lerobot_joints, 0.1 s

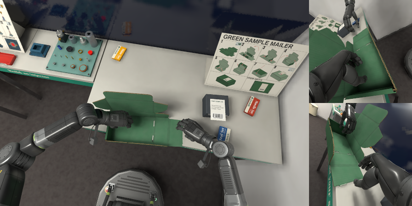R joints 30 50 -34 85 103 -51 -59, 502 -248 858, 16 31 -94, 51 79 35, 45, tips 15 17 124, 21 76 126, 4 77 126, -12 77 122, -28 79 109. L joints 56 32 -63 92 75 -64 -26, 474 57 875, 0 2 -100, -28 96 2, 42, tips 15 -18 125, 21 -76 125, 4 -76 125, -13 -76 122, -27 -78 109. Torso joints 325. Base. Camera 328 -133 1715, 33 6 -94, 18 -98 0
{"right_j1.pos": 30.3, "right_j2.pos": 50.5, "right_j3.pos": -34.2, "right_j4.pos": 84.9, "right_j5.pos": 103.3, "right_j6.pos": -50.6, "right_j7.pos": -58.5, "right_grip.pos": 46, "right_thumb_x.pos": 14.9, "right_thumb_y.pos": 17.1, "right_thumb_z.pos": 124.2, "right_index_x.pos": 21.0, "right_index_y.pos": 76.4, "right_index_z.pos": 125.6, "right_middle_x.pos": 4.1, "right_middle_y.pos": 76.8, "right_middle_z.pos": 125.6, "right_ring_x.pos": -12.5, "right_ring_y.pos": 77.2, "right_ring_z.pos": 121.8, "right_little_x.pos": -27.7, "right_little_y.pos": 79.3, "right_little_z.pos": 109.1, "left_j1.pos": 55.6, "left_j2.pos": 32.1, "left_j3.pos": -62.6, "left_j4.pos": 92.0, "left_j5.pos": 75.3, "left_j6.pos": -63.6, "left_j7.pos": -25.7, "left_grip.pos": 44, "left_thumb_x.pos": 14.5, "left_thumb_y.pos": -18.5, "left_thumb_z.pos": 124.7, "left_index_x.pos": 20.7, "left_index_y.pos": -75.6, "left_index_z.pos": 125.4, "left_middle_x.pos": 4.1, "left_middle_y.pos": -76.0, "left_middle_z.pos": 125.5, "left_ring_x.pos": -12.6, "left_ring_y.pos": -76.2, "left_ring_z.pos": 121.8, "left_little_x.pos": -27.4, "left_little_y.pos": -78.1, "left_little_z.pos": 109.0, "t1.pos": 324.8, "forward.pos": 0.0, "left.pos": 0.0, "turn_left.pos": 0.0}

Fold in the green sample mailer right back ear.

{"right_j1.pos": 33.5, "right_j2.pos": 52.4, "right_j3.pos": -39.3, "right_j4.pos": 89.9, "right_j5.pos": 91.9, "right_j6.pos": -46.7, "right_j7.pos": -40.2, "right_grip.pos": 48, "right_thumb_x.pos": 15.1, "right_thumb_y.pos": 17.0, "right_thumb_z.pos": 124.4, "right_index_x.pos": 21.0, "right_index_y.pos": 77.0, "right_index_z.pos": 125.7, "right_middle_x.pos": 4.1, "right_middle_y.pos": 77.8, "right_middle_z.pos": 125.6, "right_ring_x.pos": -12.5, "right_ring_y.pos": 77.3, "right_ring_z.pos": 121.8, "right_little_x.pos": -27.7, "right_little_y.pos": 79.7, "right_little_z.pos": 109.1, "left_j1.pos": 52.1, "left_j2.pos": 31.3, "left_j3.pos": -63.4, "left_j4.pos": 87.7, "left_j5.pos": 74.7, "left_j6.pos": -59.9, "left_j7.pos": -30.9, "left_grip.pos": 50, "left_thumb_x.pos": 14.5, "left_thumb_y.pos": -16.5, "left_thumb_z.pos": 124.7, "left_index_x.pos": 20.7, "left_index_y.pos": -77.6, "left_index_z.pos": 125.4, "left_middle_x.pos": 4.1, "left_middle_y.pos": -77.0, "left_middle_z.pos": 125.5, "left_ring_x.pos": -12.6, "left_ring_y.pos": -78.2, "left_ring_z.pos": 121.8, "left_little_x.pos": -27.4, "left_little_y.pos": -80.1, "left_little_z.pos": 109.0, "t1.pos": 324.8, "forward.pos": 0.0, "left.pos": -0.1, "turn_left.pos": 0.0}
